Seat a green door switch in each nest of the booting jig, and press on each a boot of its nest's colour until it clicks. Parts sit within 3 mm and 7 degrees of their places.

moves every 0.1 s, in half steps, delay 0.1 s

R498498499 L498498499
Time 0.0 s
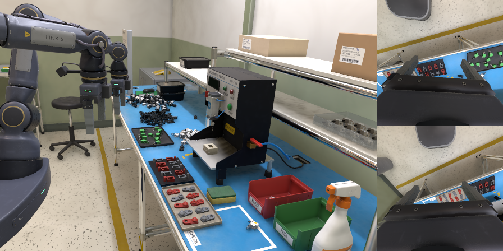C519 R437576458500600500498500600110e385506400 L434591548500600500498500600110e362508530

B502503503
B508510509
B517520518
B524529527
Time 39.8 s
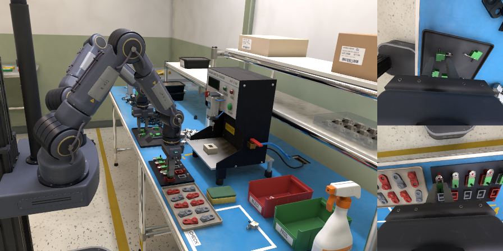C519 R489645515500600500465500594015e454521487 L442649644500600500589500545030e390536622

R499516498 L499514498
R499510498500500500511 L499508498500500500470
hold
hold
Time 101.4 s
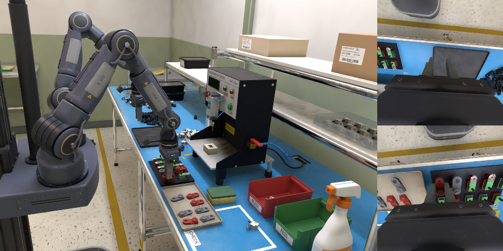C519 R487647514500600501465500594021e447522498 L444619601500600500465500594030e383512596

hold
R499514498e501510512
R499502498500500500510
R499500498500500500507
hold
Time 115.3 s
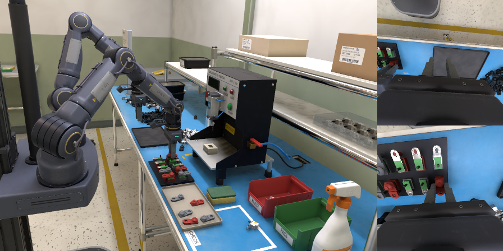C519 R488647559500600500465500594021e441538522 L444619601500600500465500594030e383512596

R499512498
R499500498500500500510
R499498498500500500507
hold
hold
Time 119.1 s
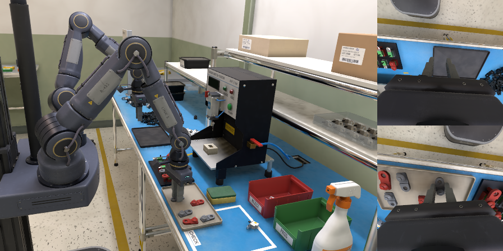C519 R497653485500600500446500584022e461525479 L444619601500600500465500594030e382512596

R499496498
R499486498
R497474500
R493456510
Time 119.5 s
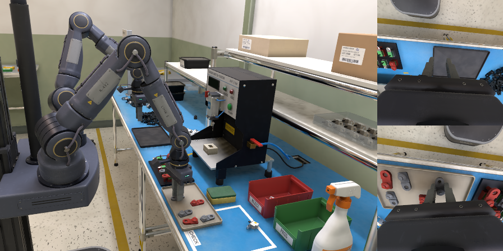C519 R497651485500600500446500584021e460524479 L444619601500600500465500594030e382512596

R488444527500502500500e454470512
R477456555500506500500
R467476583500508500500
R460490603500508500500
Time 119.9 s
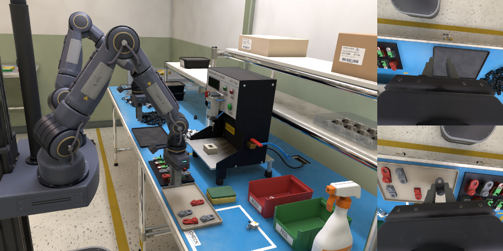C519 R493641494500600500449500586021e451518482 L444619601500600500465500594030e382512596

R455496612500510500500
R451498618500512500500
R454500615500510500500
R452500619503510500500e455520572
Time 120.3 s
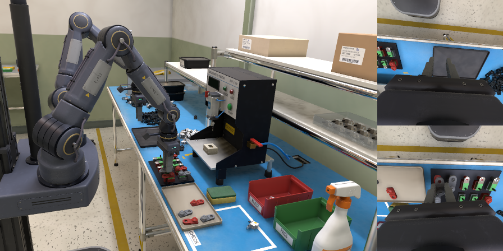C519 R484641519500600499456501590021e443519497 L444619601500600500465500594030e382512596

R453498616503510500500e454522568
R456498611502510499500
R462500599500508500500
R470500573501506502500
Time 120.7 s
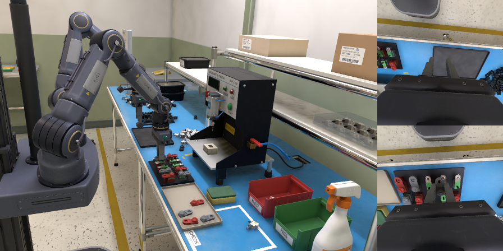C519 R475641544500600499462501593021e433524512 L444619601500600500465500594030e382512596

R481498545503504500500
R490498520
hold
R499498498500500500500
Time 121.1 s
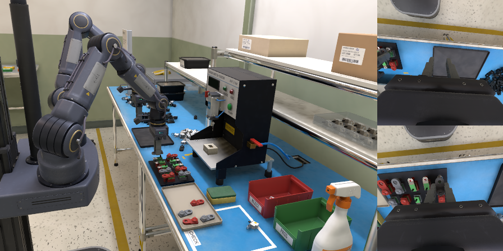C519 R472641554500600500465500594021e429527517 L444619601500600500465500594030e382512596

R500498497
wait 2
R500504497
R500512497500502500500
R499518498
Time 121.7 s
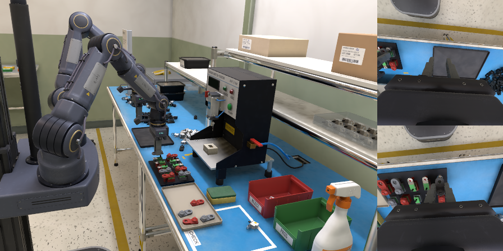C519 R472642553500600500465500594021e430528518 L444619601500600500465500594030e382512596

R499522498
R499522498
R499520498
R498518497
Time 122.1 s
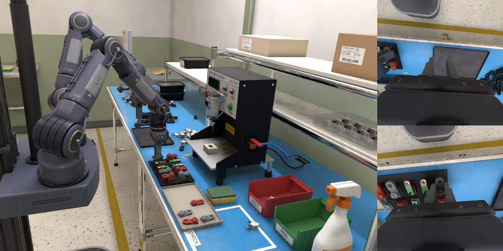C519 R472646554500600500466500594021e431530519 L444619601500600500465500594030e382512596

R498522497
R498526497
R499526496
hold
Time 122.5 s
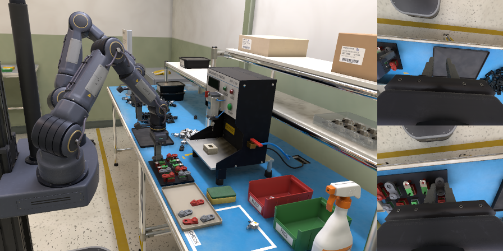C519 R472647554500600500466499594021e432530520 L444619601500600500465500594030e383512596

hold
R499514496
R499502496499500498510
R498498497499500498507
hold
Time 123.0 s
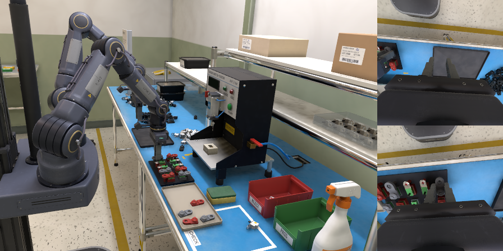C519 R472647554500600500466500594021e431530520 L444619601500600500465500594030e382512596

hold
R500496497
R500486497
R499476496
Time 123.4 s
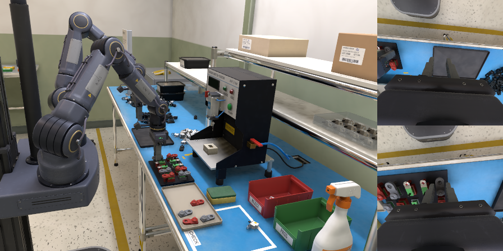C519 R472646554500600500466500594028e431529519 L444619601500600500465500594030e382512596

R503472485
R512474466500498500500
R524484436500496500500
R534494409500494500500
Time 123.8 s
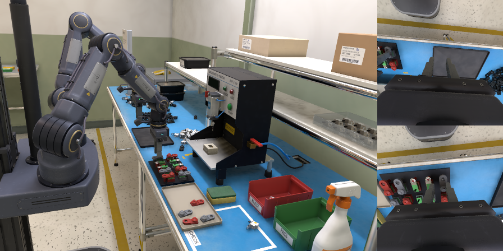C519 R473641550500600500465500594028e430526516 L444619601500600500465500594030e382512596

R539498393500494500500e537478449
R543500382500494500500e540478444
R543500382500494500500e544482439
R545498380500494500500e545486433
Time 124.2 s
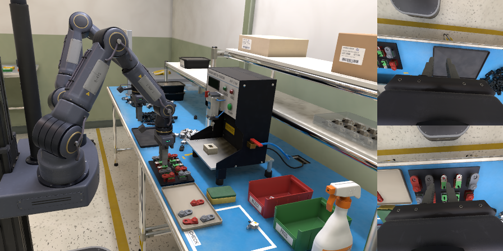C519 R481641528500600500461500592028e438521504 L444619601500600500465500594030e382512596

R542498383500494500500e542490433
R543500382500492500500e540492434
R545500378500492500500e541498431
R544502383499494498500e538502434
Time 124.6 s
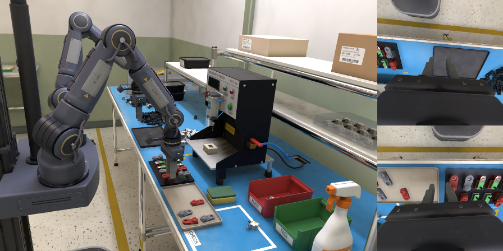C519 R491641501500600501456499590028e448518488 L444619601500600500465500594030e382512596

R545510380499494498500
R543518384500494500500
R536522399500496500500
R528520421499496498500
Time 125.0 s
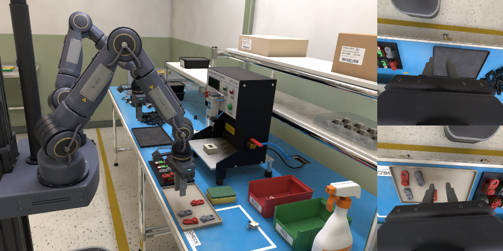C519 R500643475500600501452499587028e456519473 L444619601500600500465500594030e382512596

R515514453
R507506477
hold
R499500498
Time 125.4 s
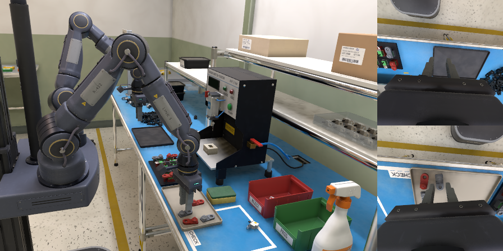C519 R505646464500600500450500587028e461522466 L444619601500600500465500594030e382512596

hold
hold
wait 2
R500504500
R500512500
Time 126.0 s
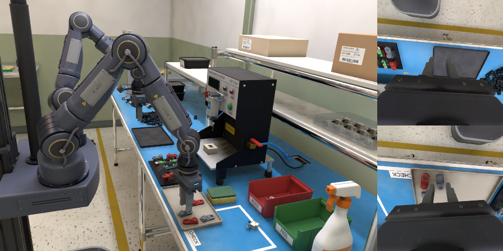C519 R505647464500600500450500587028e461522466 L444619601500600500465500594030e382512596

R499520498
R497526500
R497522500
R499514498500500500472
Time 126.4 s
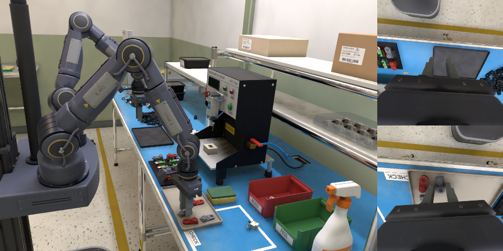C519 R505652464500600500450500587028e465526466 L444619601500600500465500594030e382512596

hold
hold
hold
R498500501
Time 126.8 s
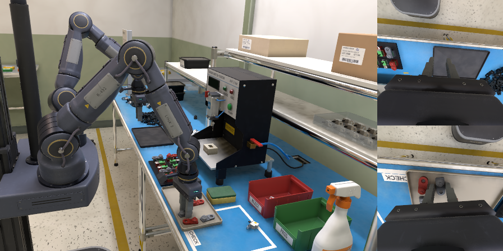C519 R505653463500600500450500587022e465526467 L444619601500600500465500594030e382512596

hold
R500496500
R499486498
R498472501
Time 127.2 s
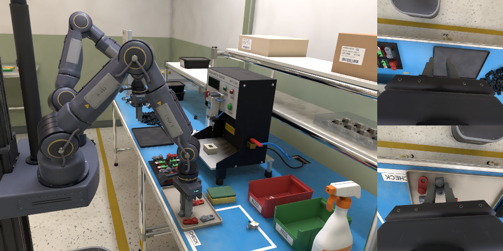C519 R505652464500600500450500587021e465526467 L444619601500600500465500594030e382512596

R496456511
R493446528500502500500
R489456558500504500500
R487474588498506501500e475490559
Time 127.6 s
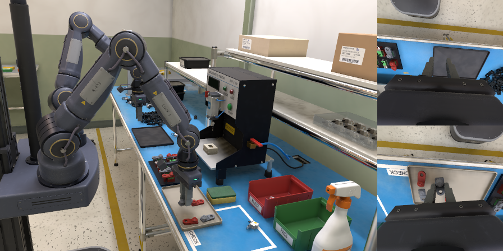C519 R504643468501600500451500587021e459521467 L444619601500600500465500594030e382512596

R484490611498506501500e480500576
R481496620500508500500e480506576
R480498626503508500500e480510576
R480498626503508500500e479514574
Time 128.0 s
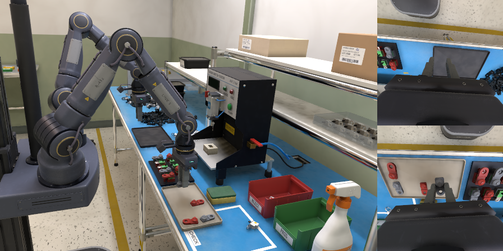C519 R501641497500600500456500590021e453521487 L444619601500600500465500594030e382512596

R482500622500508500500
R480500623500508500500
R482498619502508499500
R482498612502506499500
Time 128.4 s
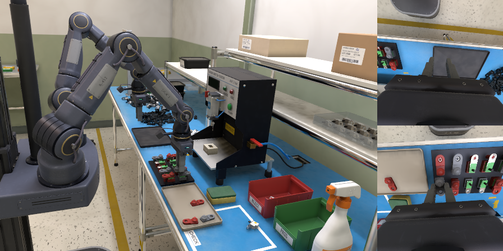C519 R498641521500600499462500592021e449524499 L444619601500600500465500594030e382512596

R485500592500506500500
R488500564
R494498532503502500500
R499498508
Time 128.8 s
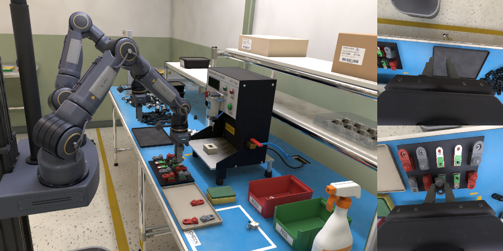C519 R495641539500600499465501594021e445529510 L444619601500600500465500594030e382512596

R500498500
hold
hold
hold
R499506496
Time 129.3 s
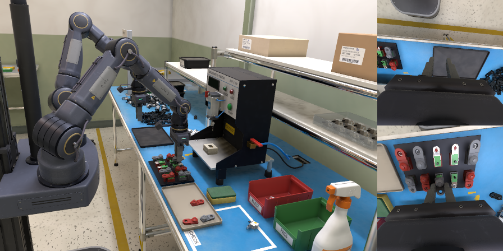C519 R495641540500600500465500594021e445529510 L444619601500600500465500594030e382512596

R498512497
R499518498
R499522498
R499522498
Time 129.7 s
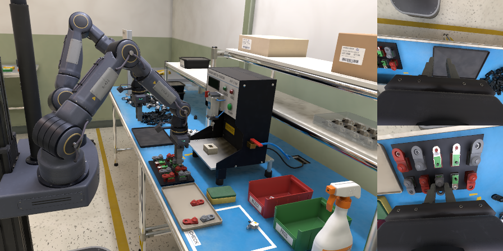C519 R495645540500600500465500594021e446531512 L444619601500600500465500594030e382512596

R499518498
R500518497
R500522497
R500526497
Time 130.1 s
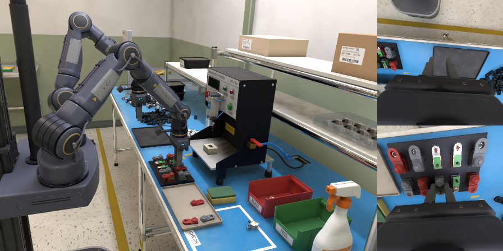C519 R495647540500600500465500594021e447533512 L444619601500600500465500594030e382512596

R499526498
R499528498
hold
hold
R500514497
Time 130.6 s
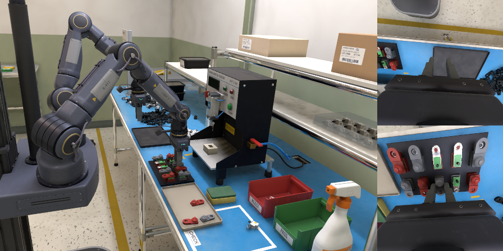C519 R495647540500600500465500594021e447533513 L444619601500600500465500594030e383512596

R499502498500500500510
R499498498500500500507
hold
hold
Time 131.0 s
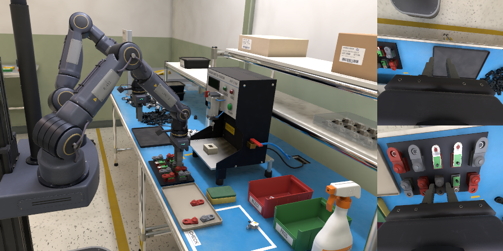C519 R495647540500600499465500594028e447533512 L444619601500600500465500594030e382512596

R498496497
R498486497
R499476496
R502472483
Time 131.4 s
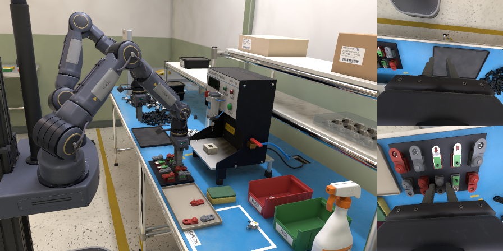C519 R495645540500600500465500594028e447532512 L444619601500600500465500594030e382512596

R505472464500502500500
R511484432500504500500e504476469
R516494405500506500500e516478458
R520498387500506500500e523478445
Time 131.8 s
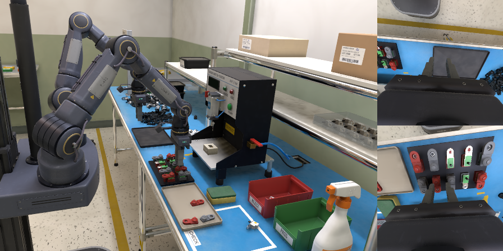C519 R497641529500600500467500594028e446527507 L444619601500600500465500594030e382512596

R520500377500506500500e526480438
R520500374500508500500e527482437
R521498373500508500500e528486434
R522498373500506500500e525490433
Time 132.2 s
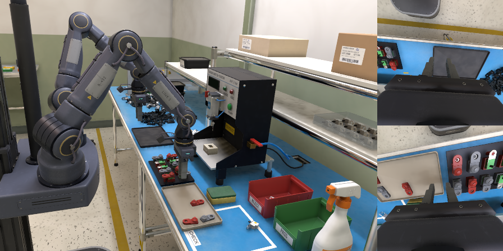C519 R502641499500600500473500596028e452521489 L444619601500600500465500594030e382512596

R520500374500506500500
R520504374500508500500
R521510376499508498500
R517518384499506498500
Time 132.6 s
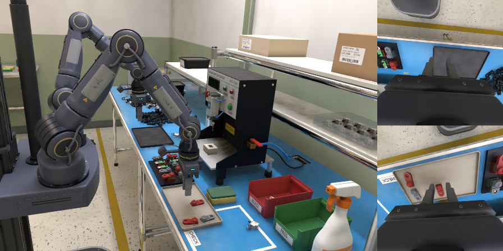C519 R505641474500600501478499597028e456521477 L444619601500600500465500594030e382512596

R515524398500506500500
R512520423
R508514451498502501500
R501506479
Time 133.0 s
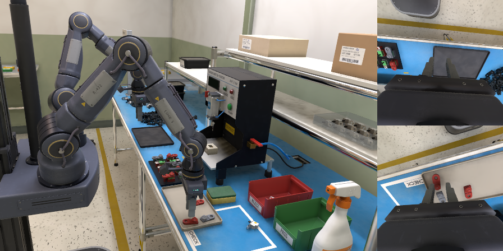C519 R509646454499600500481499598028e463524464 L444619601500600500465500594030e382512596

R500500493499502498500
hold
R498498501
hold
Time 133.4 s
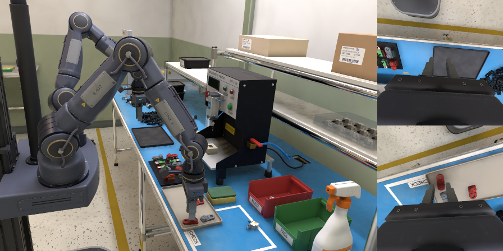C519 R509646453500600500482500598028e463525464 L444619601500600500465500594030e382512596

hold
R499504498
R499512498
R498522501
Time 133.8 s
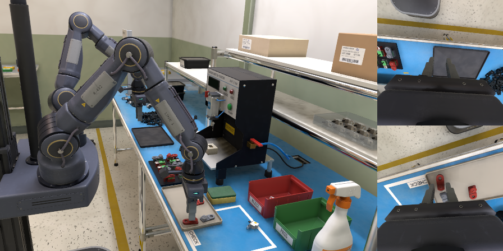C519 R509647453500600500482500598028e464525464 L444619601500600500465500594030e382512596

R498526501
R500522500
R499514498500498500472
R497506500
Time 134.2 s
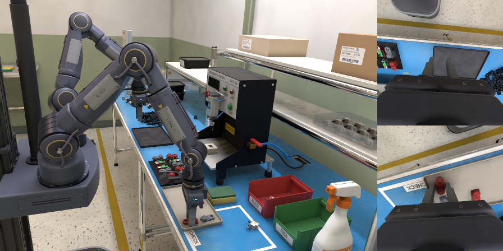C519 R509652453500600500482500598028e467528464 L444619601500600500465500594030e382512596

hold
hold
hold
hold
